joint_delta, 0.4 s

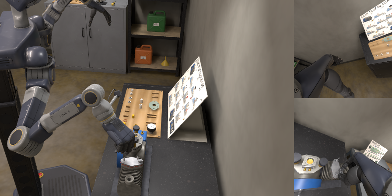R joints 101 69 -57 101 51 -93 30, 340 -584 180, 0 1 -100, 66 -75 0, 1, tips 15 35 124, 16 58 125, 7 45 63, -10 42 56, -22 42 51. L joints 71 101 -43 103 91 -103 35, 422 297 360, 0 0 -100, -100 0 0, 96, tips 15 12 123, 21 -106 124, 4 -106 125, -13 -107 122, -28 -104 102. Torso joints 620. Base. Camera 155 -1294 887, 29 79 -55, 95 -32 4

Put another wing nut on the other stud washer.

R496467509501468499479499t501508498i501492498m500500500r500500501l500500500 L501499500501500500500500 B500500500
